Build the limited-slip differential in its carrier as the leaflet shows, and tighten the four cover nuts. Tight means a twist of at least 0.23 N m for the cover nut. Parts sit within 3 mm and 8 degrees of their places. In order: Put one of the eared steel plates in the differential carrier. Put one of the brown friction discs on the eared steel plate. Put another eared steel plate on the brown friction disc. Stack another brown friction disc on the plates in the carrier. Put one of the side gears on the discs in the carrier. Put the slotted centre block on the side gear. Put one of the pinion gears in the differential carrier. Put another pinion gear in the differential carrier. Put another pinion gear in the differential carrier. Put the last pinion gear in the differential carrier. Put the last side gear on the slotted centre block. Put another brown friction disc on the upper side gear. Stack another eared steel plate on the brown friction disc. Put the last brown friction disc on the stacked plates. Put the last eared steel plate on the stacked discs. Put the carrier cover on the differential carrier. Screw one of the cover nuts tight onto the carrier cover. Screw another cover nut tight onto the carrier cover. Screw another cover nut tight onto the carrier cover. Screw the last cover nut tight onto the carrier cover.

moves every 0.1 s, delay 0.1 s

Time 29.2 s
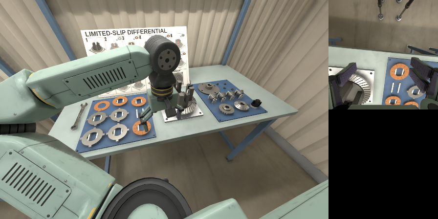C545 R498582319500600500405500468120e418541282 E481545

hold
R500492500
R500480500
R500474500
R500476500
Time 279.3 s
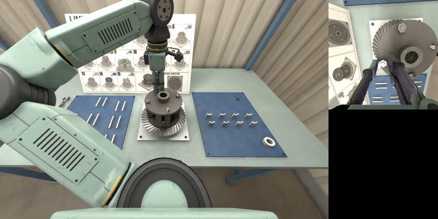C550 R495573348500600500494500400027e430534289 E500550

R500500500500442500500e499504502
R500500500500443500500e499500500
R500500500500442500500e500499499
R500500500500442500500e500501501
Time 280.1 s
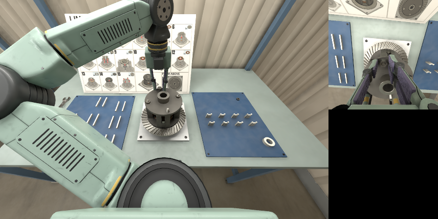C550 R495573348500600500599500517027e430534289 E500550

R500500500500444500500e500501501
R500500500500443500500e500501501
R500499500500445500500e500503503
R500500500500453500500e501498500
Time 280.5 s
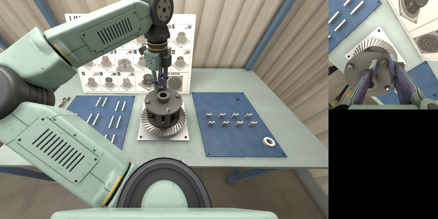C550 R495573348500600500553500585027e430534289 E500550

R500500500500465500500
R500500500500480500500
hold
hold
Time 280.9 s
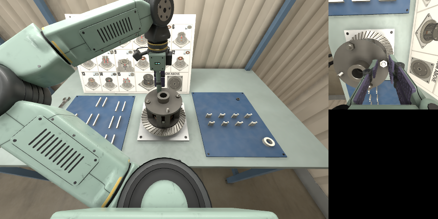C550 R495573348500600500503500600027e430532288 E500550

R500500500500500500485
hold
hold
hold
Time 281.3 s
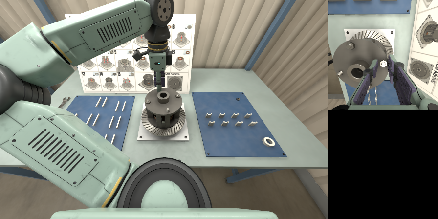C550 R495573348500600500502500600023e430531288 E500550

hold
hold
R500500499500504500493
R500500499500524500500
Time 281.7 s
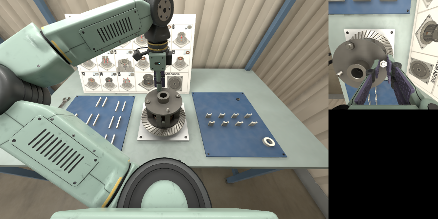C550 R495573348500600500502500600017e430531288 E500550

R500500500500546500500e495525517
R500500500499557500500
R500500500500559500500e497521514
R500500499500558500500e499511507
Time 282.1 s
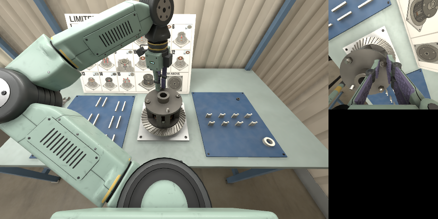C550 R495573348500600500554500584017e429539293 E500550

R500500499500557500500e500503502
R500500499500557500500e500499499
R499500499500559500500e500500500
R499500500499559500500e500501501
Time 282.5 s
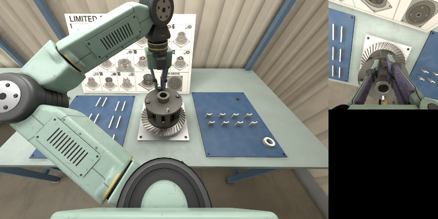C550 R495573348500600501599500515017e428542294 E500550

R499500500499558500500e501497499
R499500499500557500500e500503502
R499500499500557500500e500503502
R499500500500557501500e500498499
